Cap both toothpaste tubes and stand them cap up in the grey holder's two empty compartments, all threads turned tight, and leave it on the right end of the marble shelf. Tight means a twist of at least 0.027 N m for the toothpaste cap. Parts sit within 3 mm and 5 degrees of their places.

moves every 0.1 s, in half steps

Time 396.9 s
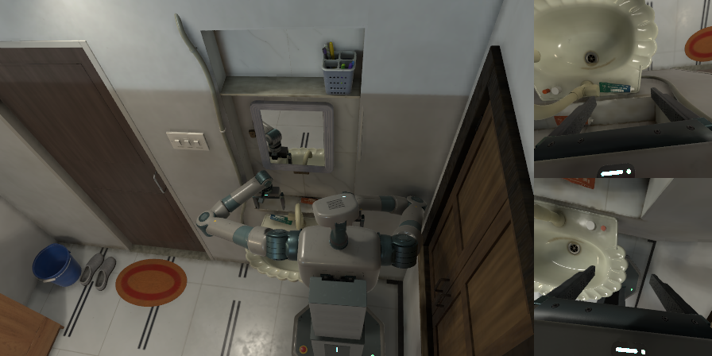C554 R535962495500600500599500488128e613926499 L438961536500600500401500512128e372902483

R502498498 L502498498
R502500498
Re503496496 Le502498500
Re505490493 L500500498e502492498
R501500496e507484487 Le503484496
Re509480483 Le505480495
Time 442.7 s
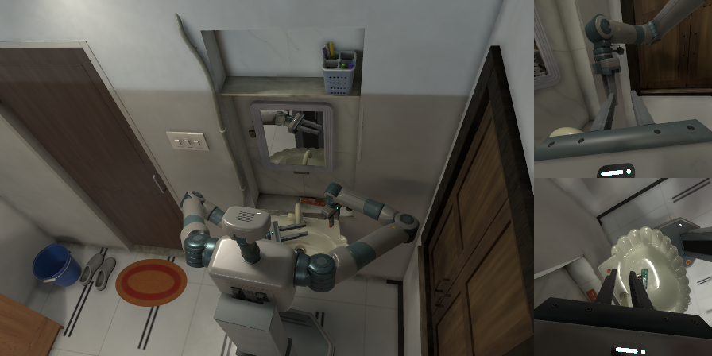C554 R520947500500600500429500430030e585873446 L486926481599501517517498402045e350895508

L482544497474478503518
L478554496468474505500
L476560496466472506500e500554463
L474562497464470506500e502552462
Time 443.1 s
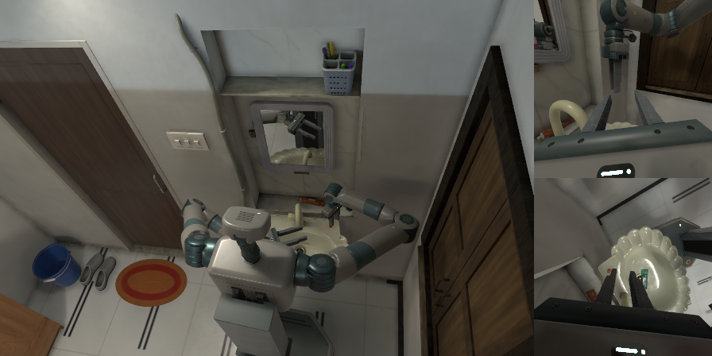C554 R520946500500600500429500430030e585873446 L482935480595508531531481407054e349903503

L474564497464470506500e504552462
L474564495462468507500e503552460
L474564495462470507500e503548460
L472562496462468507500e503546460
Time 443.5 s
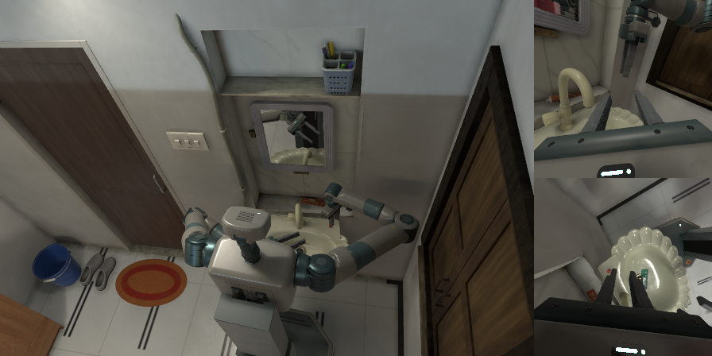C554 R520947500500600500429500430030e585873446 L478946480588519544548464420054e350912496

L473562499464470506500e504540462
L471560500464470506500e504538463
L471556502464470506500e503532468
L472554504462468507500e504530472
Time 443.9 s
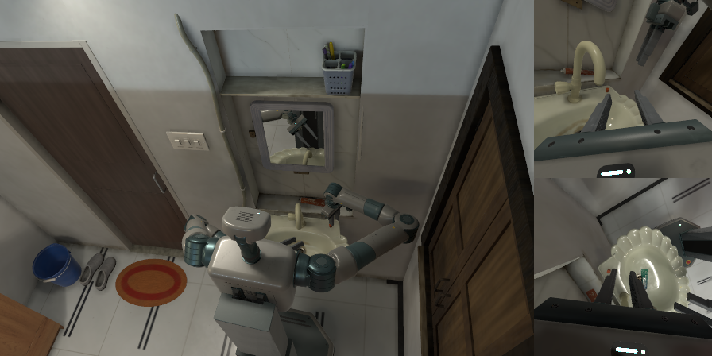C554 R520947500500600500429500430030e585873446 L474956480578533553562451439054e350919489

L472552504462468507500e505526474
L471550506462470507500e506522477
L469548509464470506500e503516482
L469546509464470506500
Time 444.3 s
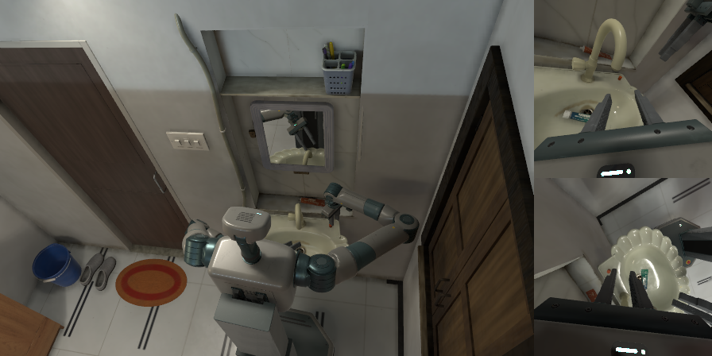C554 R520947500500600500429500430030e585874446 L469964482567547557573442463054e351923485

L470544511464470506500
L471544508462470507500
L471542508462470507500
L471542508464470506500
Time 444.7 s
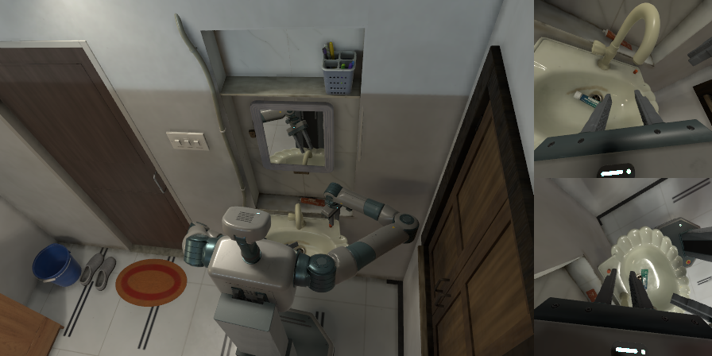C554 R520947500500600500429500430030e585873446 L465972484555562556579440489054e351925483

L471542508464470506500
L471544506464470506500
L471542508462470507500
L469542507463470509500
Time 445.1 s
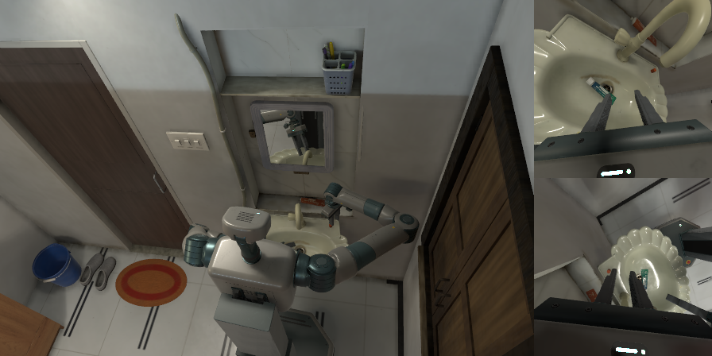C554 R520947500500600500429500430030e585873446 L460980485543575550581443515054e351926481

L471542508462470507500
L475542507464470506500
L480544510464468506500
L485546513464470506500
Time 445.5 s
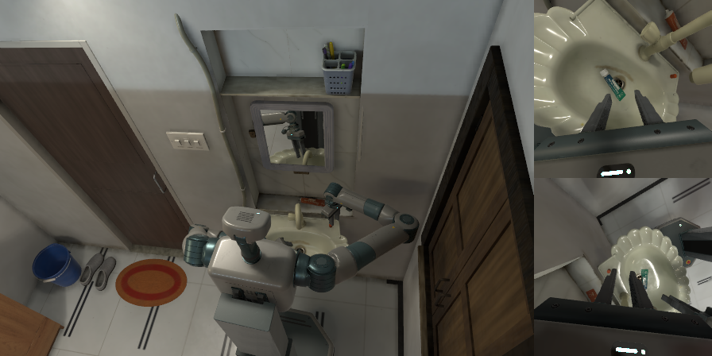C554 R520947500500600500429500430030e585873446 L456987487532586540578452541054e352926481

L490546515462470507500
L492548517462470507500
L499548519462470507500
L502552520464470506500
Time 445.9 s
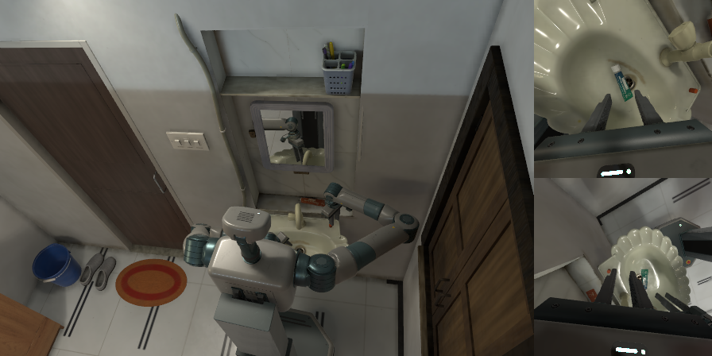C554 R520947500500600500429500430030e585873446 L455996490523594525570466563054e355927482

L507552523464470506500
L509552524464470506500
L512550526464470506500
L513550525464470506500
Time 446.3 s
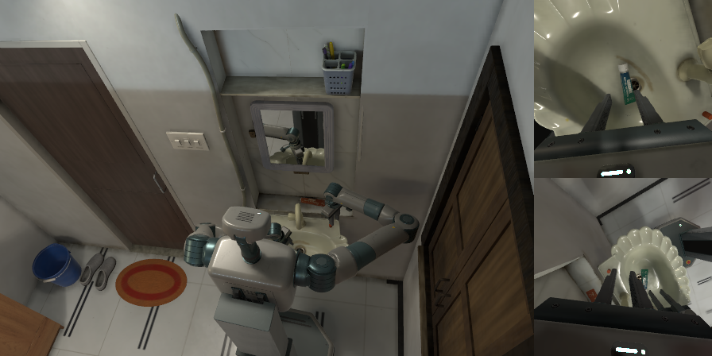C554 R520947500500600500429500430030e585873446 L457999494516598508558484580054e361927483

L511546524466472506500
L512540521470476504500
L506526515480482502500
hold
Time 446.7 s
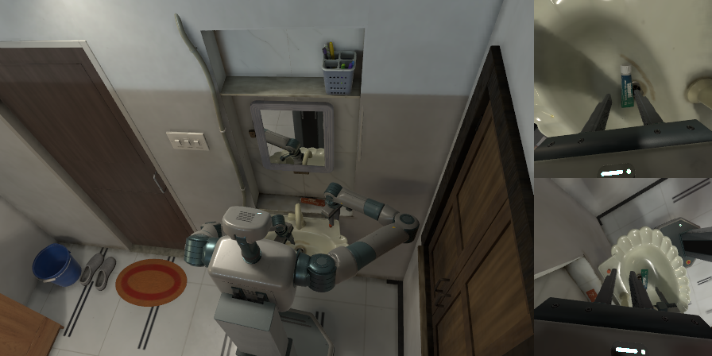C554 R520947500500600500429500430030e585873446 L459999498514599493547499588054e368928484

hold
hold
hold
hold
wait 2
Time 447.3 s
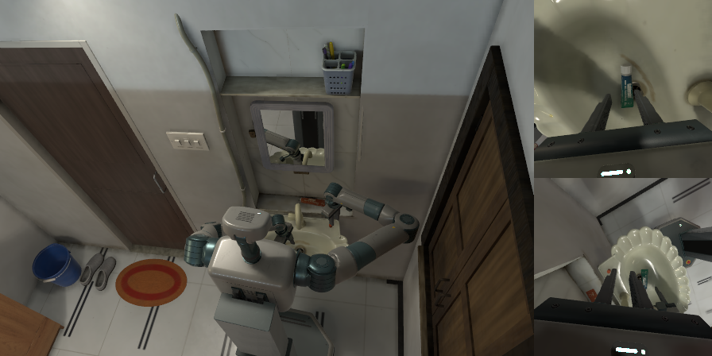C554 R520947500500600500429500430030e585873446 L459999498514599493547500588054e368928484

L500516508499502498500
L505534517498502494500
L507548517
L508548512498500494500
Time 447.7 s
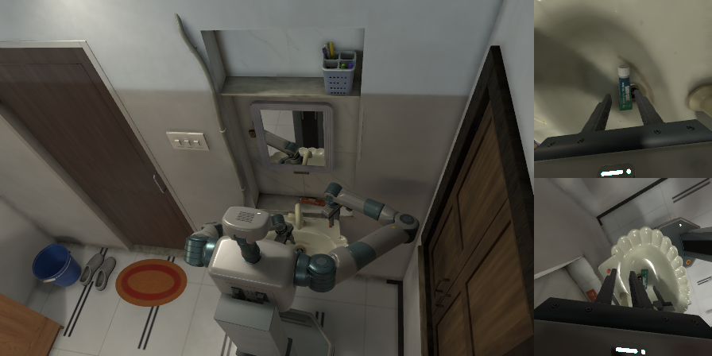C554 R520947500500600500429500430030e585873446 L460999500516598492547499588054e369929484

L507544504
L504540499
L505538495
L505538495
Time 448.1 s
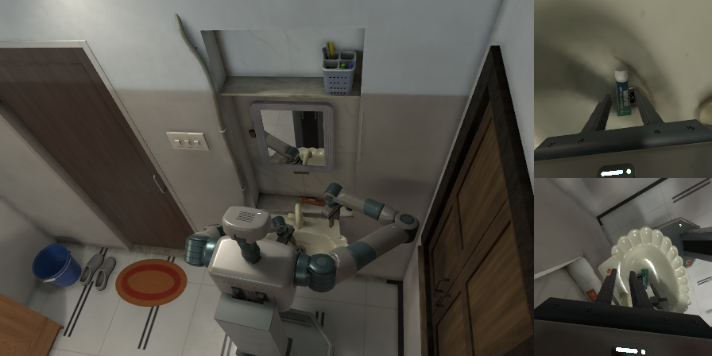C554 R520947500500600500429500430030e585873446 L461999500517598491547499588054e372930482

L505538495
L505534496
L503524497
hold
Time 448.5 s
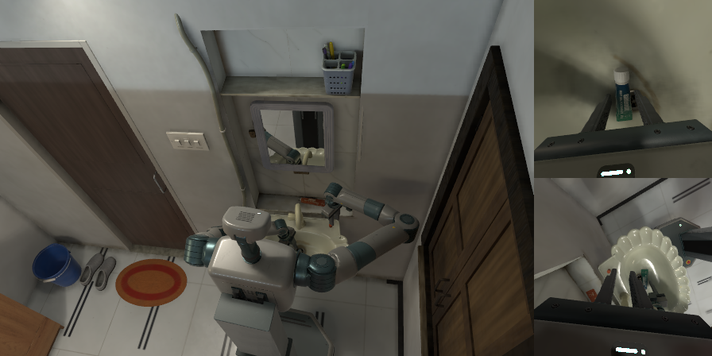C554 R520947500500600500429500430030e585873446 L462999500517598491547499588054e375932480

hold
hold
L498498499500500500496
hold
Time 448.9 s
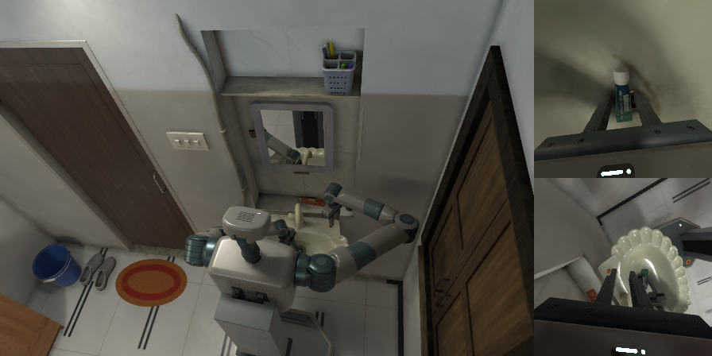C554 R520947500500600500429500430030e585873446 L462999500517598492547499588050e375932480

L498498499500500500496
hold
L498498501500500500496
hold
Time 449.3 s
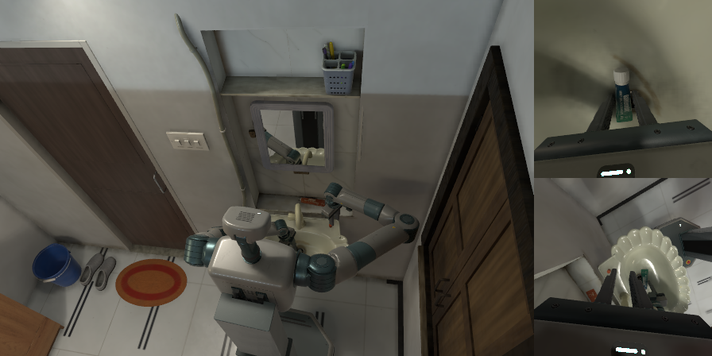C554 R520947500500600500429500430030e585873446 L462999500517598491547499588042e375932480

L499498498500500500496
L499498498
L499498498500500500496
hold
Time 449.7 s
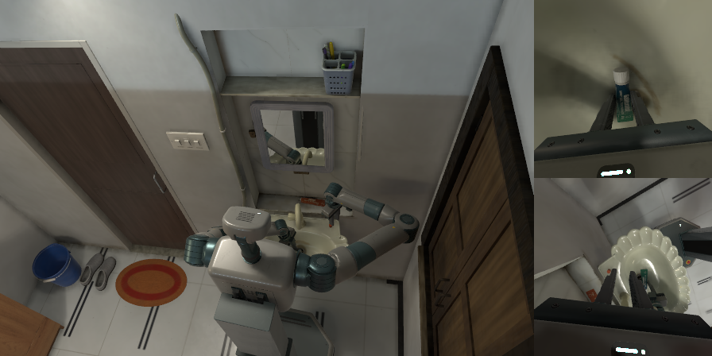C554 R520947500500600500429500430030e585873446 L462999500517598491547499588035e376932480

L498498499500500500496
hold
L498498499502500499496
hold
L498498499500500500506
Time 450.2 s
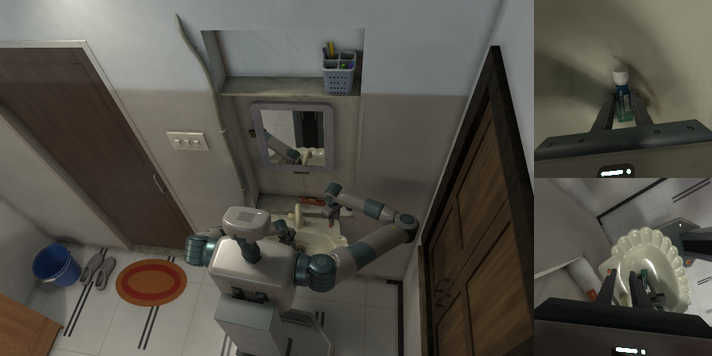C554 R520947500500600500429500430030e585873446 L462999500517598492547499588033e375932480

hold
hold
L500498500500500500506
hold
L498486499
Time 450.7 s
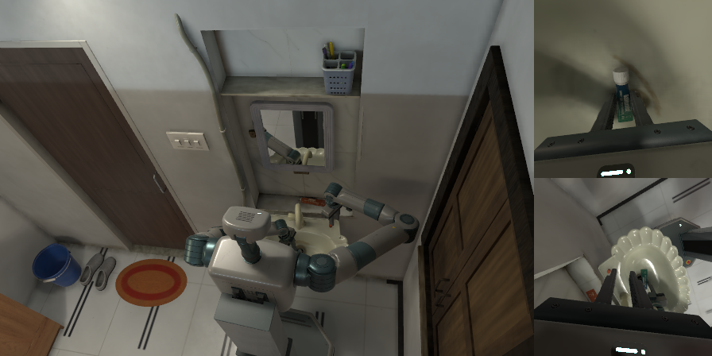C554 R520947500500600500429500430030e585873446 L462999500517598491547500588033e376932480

L493466498
L488444495502502499500e468482520
L485430492504504499500
L483422484510510497500
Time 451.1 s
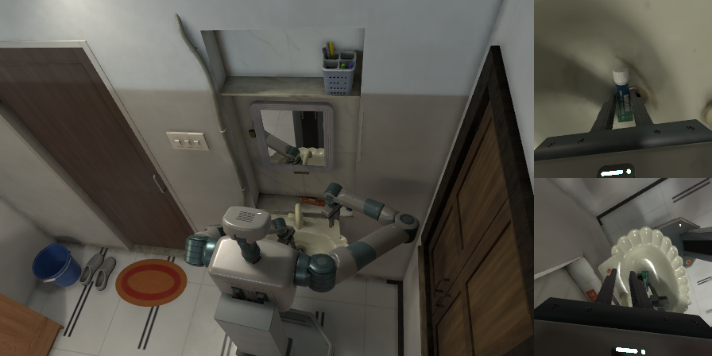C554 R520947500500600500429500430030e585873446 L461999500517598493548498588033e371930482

L481418476515518496500
L481418470524526495500
L483420463529532494500
L485424461531534493500
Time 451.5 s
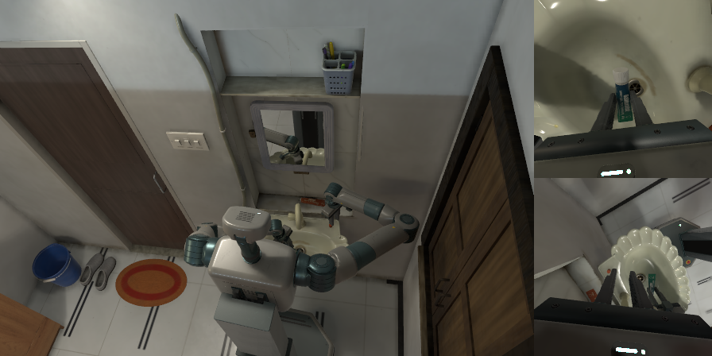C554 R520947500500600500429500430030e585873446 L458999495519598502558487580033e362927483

L487426462531534493500
L488430466531534493500
L493436469531534493500
L496442472531534493500
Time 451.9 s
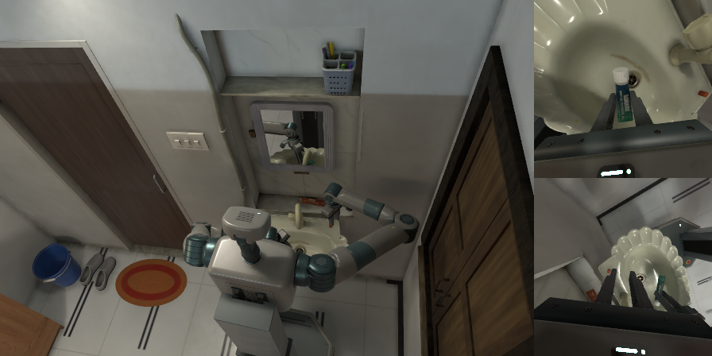C554 R520947500500600500429500430030e585873446 L456998490525595516572471563033e355925483

L501448475531534493500
L504454478534534494500
L507460481534534494500
L512464484533534493500
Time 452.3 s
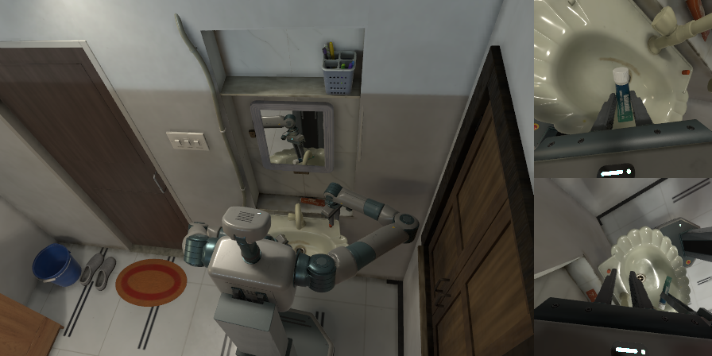C554 R520947500500600500429500430030e585873446 L457990486533590528581458541033e351924483

L515468487531534493500
L516470489531534493500
L518472489533534493500
L517472487533534493500
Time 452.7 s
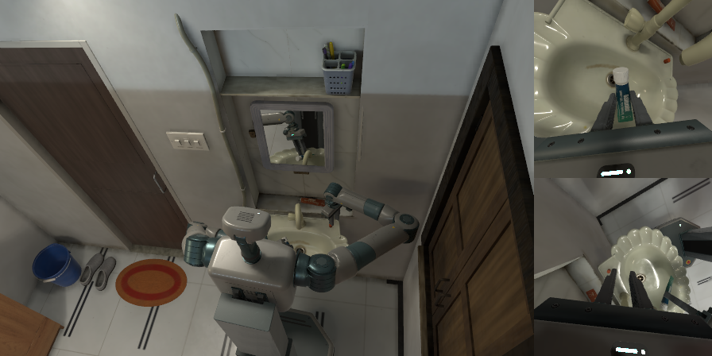C554 R520947500500600500429500430030e585873446 L459985484543583537585449515033e350924483

L517470487533534493500
L516470485533534493500
L517470487533534493500
L516470485531534493500
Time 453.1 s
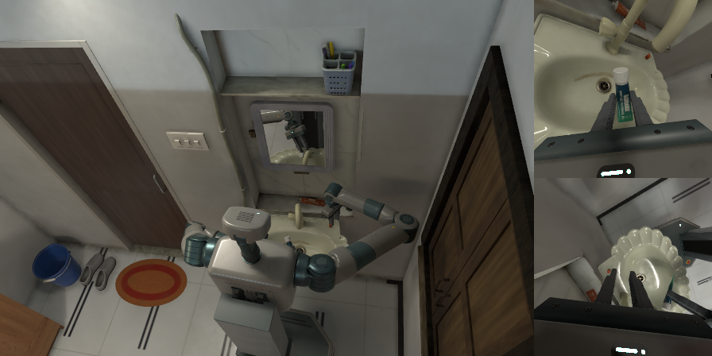C554 R520947500500600500429500430030e585873446 L463980482554573543583446488033e347923483

L516470485531534493500
L516470485531534493500
L518472484533534493500
L523472485533534493500e494484514
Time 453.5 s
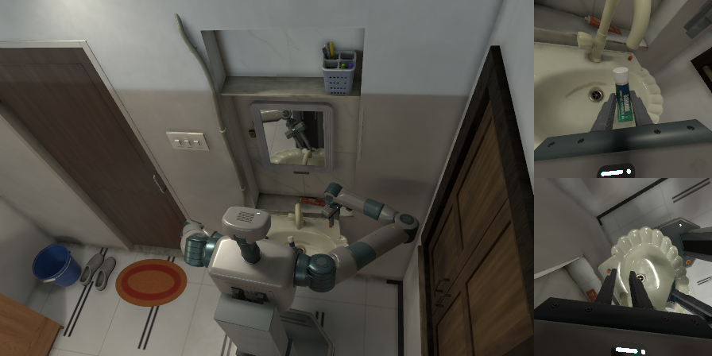C554 R520947500500600500429500430030e585873446 L466976480565563543576447463033e345921484

L525476487533534493500e499484517
L528478488533534493500
L530480489533534493500
L532482489533534493500
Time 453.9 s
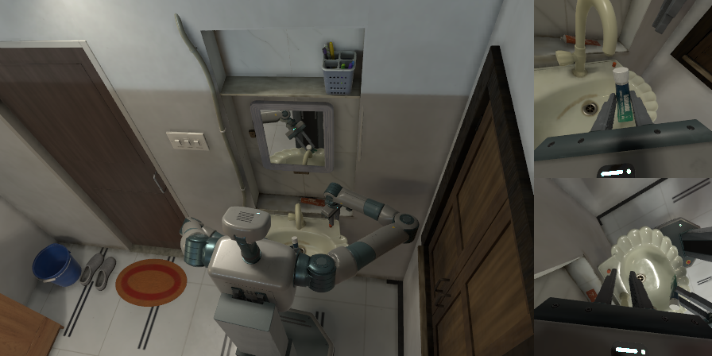C554 R520947500500600500429500430030e585873446 L470972478575551541564454439033e345919486

L537484490531534493500
R487498485500498500515 L541486490531534493500
R469496463500496500500 L543488492531534493500
R444496435500492500500 L545490491533534493500
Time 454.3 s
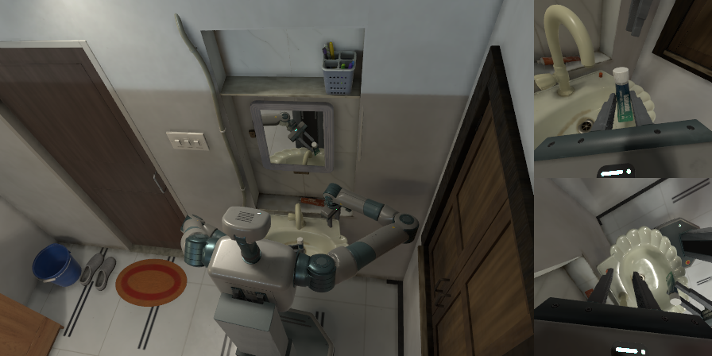C554 R518946498500600500430500429045e585874446 L477970477585541533549465420033e347917489

R423494414500490500500 L545490491533534493500
R411494401500488500500 L545490491533534493500
R407494393500488500500 L543492492534534494500e531486529
R413494400498490501500 L541492492532532495500e533486528
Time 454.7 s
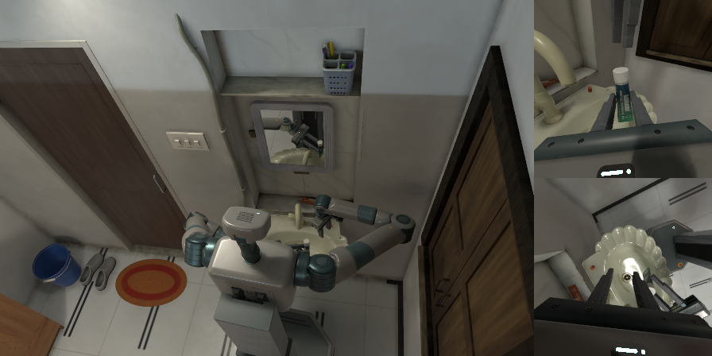C554 R505946483501600501434501425045e582878449 L485968476592532523530480407033e351916492

R423494414498490501500 L537492491527528494500e530486525
R444496437 L527494494520522496500e521490515
R467496464 Le511494509
R487498483
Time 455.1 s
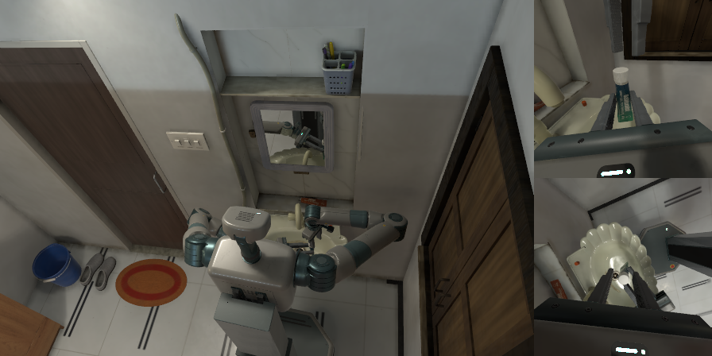C554 R495945472500600500437501422045e577882453 L490968475595527514517493402033e355914496

hold
hold
hold
hold
hold
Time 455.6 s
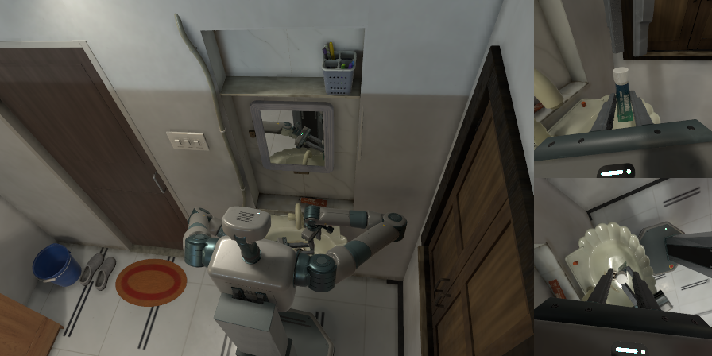C554 R494945471500600500437500422045e576883453 L490968475595528514516493402033e355914496

R489508505
R479516512
R471524516
R473526516498500499500
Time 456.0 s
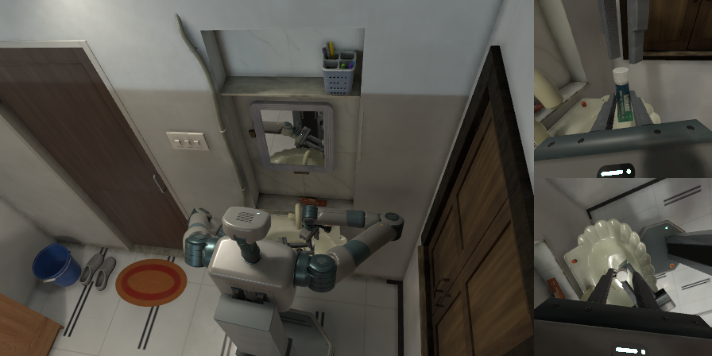C554 R491948473500600500437500422045e574884455 L490968475595528514516493402033e355914496

R482528509
R489528505
R496528501
R499526498
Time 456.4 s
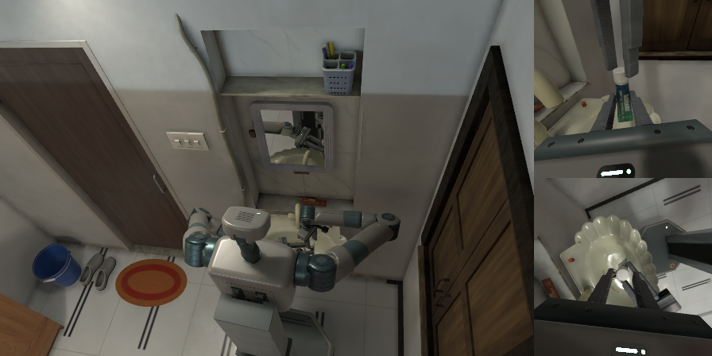C554 R490953475501600499437499422045e571887456 L490968475595528514516493402033e355914496

hold
hold
hold
hold
R498500499500500500497
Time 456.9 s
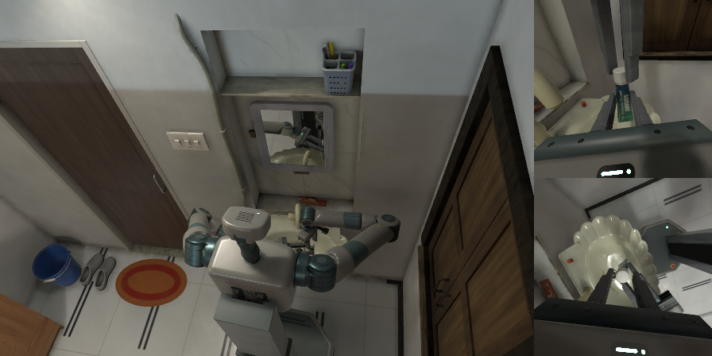C554 R490955474501600499437499422045e571889455 L490968475595528514516493402033e355914496

hold
R499500498500500500497
R499498498
R499498498500500500497
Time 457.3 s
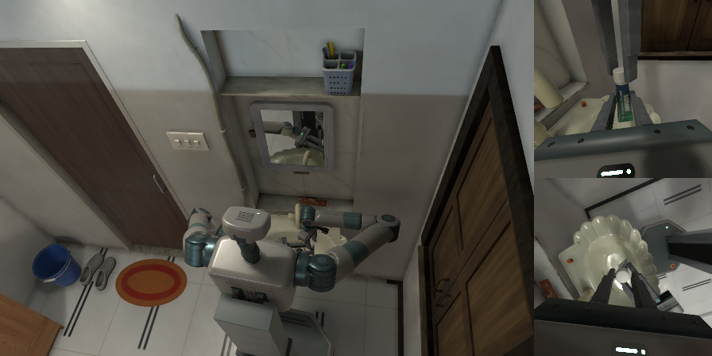C554 R490955474501600498437499422038e571889455 L490968475595528514516493402033e355914496

hold
R499498498502500499497
hold
R499498498500500500497
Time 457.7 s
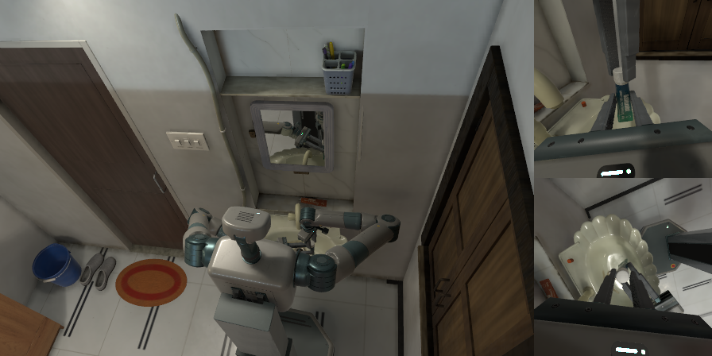C554 R490955474501600499437500422032e571889455 L490968475595528514516493402033e355914496

hold
R499498498500500500497 L499498498
hold
hold
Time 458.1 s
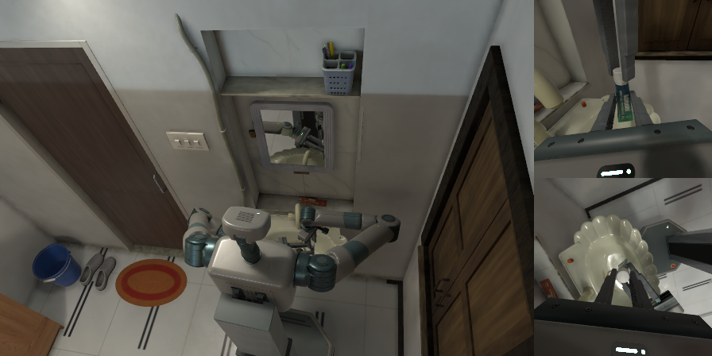C554 R490955475501600499437500422030e571889455 L490968475595528514516493402033e355914496

hold
R499498498500542500500e498508494
R498498499500586500500
R498498499502622499500
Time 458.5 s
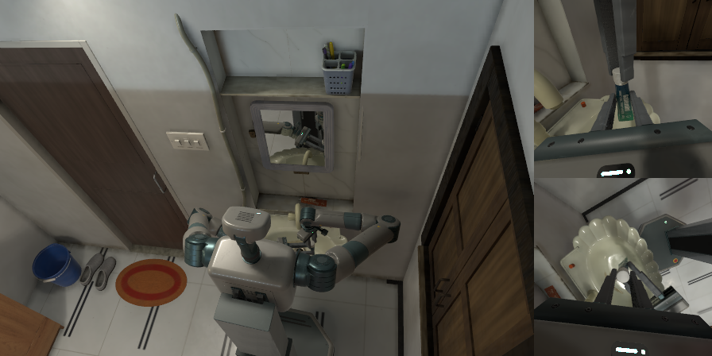C554 R490955475501600499424500435030e571890454 L490968475595527513516493401032e355914496

R499498496502626499500 L498500501500498500506
R498498494500592500500
R496498495500552500500 L500498500500498500506
L502498499502500499506
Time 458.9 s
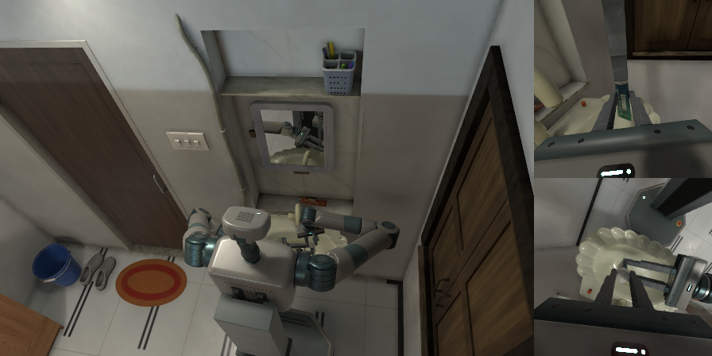C554 R490955475501600499401501487030e570896451 L490968475595528514516493402030e355914496

L502498499502500499506
hold
L502498499500500500506
hold
hold
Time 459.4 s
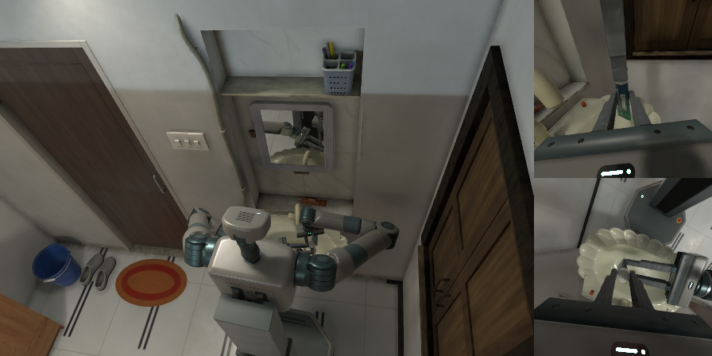C554 R490955475502600499401502490030e569897451 L490968475595528513516493401029e355914496

L502498499500498500516
hold
hold
R499498498
